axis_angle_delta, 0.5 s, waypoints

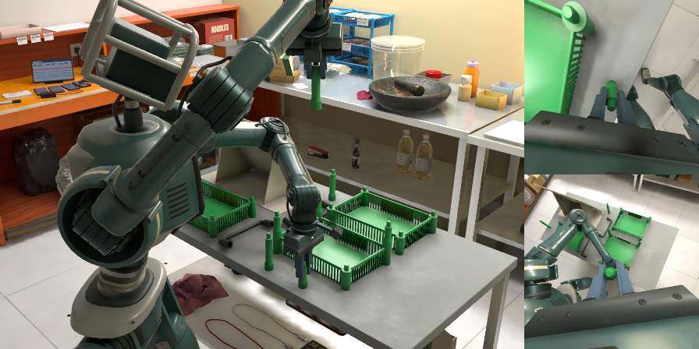R 390 137 1422, 2 57 -82, 100 -2 2, 18. L 366 186 895, 0 0 -100, -52 -86 0, 18. Base. Camera 465 -1106 1726, -14 91 -40, 99 15 -1

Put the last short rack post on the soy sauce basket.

right position: 0.0 0.1 0.0; rotation: -0.51 -0.86 -0.08 0.5; gripper: 0.0
left position: 3.8 0.2 5.1; rotation: -0.33 -0.52 -0.79 0.7; gripper: 0.0
base: 0.0 0.0 0.0
